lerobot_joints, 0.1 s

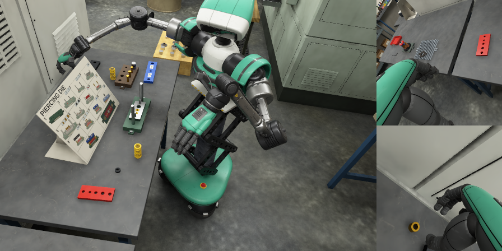R joints 108 61 -117 70 -118 62 -117, 595 -548 956, -6 -12 -99, 70 -71 4, 44, tips 15 18 124, 24 77 126, 6 76 125, -10 41 66, -22 39 59. L joints 71 59 -23 104 65 -105 25, 500 338 1189, 0 0 -100, -100 0 0, 96, tips 15 12 123, 21 -106 124, 4 -106 125, -13 -107 122, -28 -104 102. Torso joints 270. Base. Camera 930 758 1849, -50 -50 -70, -78 62 11
{"right_j1.pos": 108.4, "right_j2.pos": 61.3, "right_j3.pos": -117.1, "right_j4.pos": 69.9, "right_j5.pos": -117.8, "right_j6.pos": 61.5, "right_j7.pos": -116.7, "right_grip.pos": 45, "right_thumb_x.pos": 15.4, "right_thumb_y.pos": 17.7, "right_thumb_z.pos": 124.1, "right_index_x.pos": 23.7, "right_index_y.pos": 76.6, "right_index_z.pos": 125.7, "right_middle_x.pos": 6.3, "right_middle_y.pos": 76.1, "right_middle_z.pos": 125.2, "right_ring_x.pos": -10.1, "right_ring_y.pos": 40.6, "right_ring_z.pos": 66.0, "right_little_x.pos": -21.7, "right_little_y.pos": 38.9, "right_little_z.pos": 59.5, "left_j1.pos": 70.5, "left_j2.pos": 58.6, "left_j3.pos": -22.5, "left_j4.pos": 104.4, "left_j5.pos": 65.0, "left_j6.pos": -104.7, "left_j7.pos": 25.1, "left_grip.pos": 100, "left_thumb_x.pos": 15.1, "left_thumb_y.pos": 12.0, "left_thumb_z.pos": 123.1, "left_index_x.pos": 21.1, "left_index_y.pos": -105.7, "left_index_z.pos": 124.2, "left_middle_x.pos": 4.0, "left_middle_y.pos": -106.2, "left_middle_z.pos": 125.3, "left_ring_x.pos": -12.5, "left_ring_y.pos": -106.9, "left_ring_z.pos": 121.5, "left_little_x.pos": -28.1, "left_little_y.pos": -104.4, "left_little_z.pos": 102.2, "t1.pos": 269.9, "forward.pos": 0.0, "left.pos": 0.0, "turn_left.pos": 0.0}

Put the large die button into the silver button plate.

{"right_j1.pos": 104.3, "right_j2.pos": 60.4, "right_j3.pos": -117.7, "right_j4.pos": 69.0, "right_j5.pos": -119.5, "right_j6.pos": 57.8, "right_j7.pos": -113.0, "right_grip.pos": 46, "right_thumb_x.pos": 14.6, "right_thumb_y.pos": 18.2, "right_thumb_z.pos": 124.1, "right_index_x.pos": 23.7, "right_index_y.pos": 76.8, "right_index_z.pos": 125.7, "right_middle_x.pos": 6.3, "right_middle_y.pos": 76.0, "right_middle_z.pos": 125.2, "right_ring_x.pos": -10.1, "right_ring_y.pos": 40.6, "right_ring_z.pos": 66.1, "right_little_x.pos": -21.5, "right_little_y.pos": 38.9, "right_little_z.pos": 59.5, "left_j1.pos": 70.5, "left_j2.pos": 58.6, "left_j3.pos": -22.5, "left_j4.pos": 104.4, "left_j5.pos": 65.0, "left_j6.pos": -104.6, "left_j7.pos": 25.0, "left_grip.pos": 100, "left_thumb_x.pos": 15.1, "left_thumb_y.pos": 12.0, "left_thumb_z.pos": 123.1, "left_index_x.pos": 21.1, "left_index_y.pos": -105.7, "left_index_z.pos": 124.2, "left_middle_x.pos": 4.0, "left_middle_y.pos": -106.2, "left_middle_z.pos": 125.3, "left_ring_x.pos": -12.5, "left_ring_y.pos": -106.9, "left_ring_z.pos": 121.5, "left_little_x.pos": -28.1, "left_little_y.pos": -104.4, "left_little_z.pos": 102.2, "t1.pos": 269.9, "forward.pos": -0.1, "left.pos": 0.0, "turn_left.pos": 0.0}
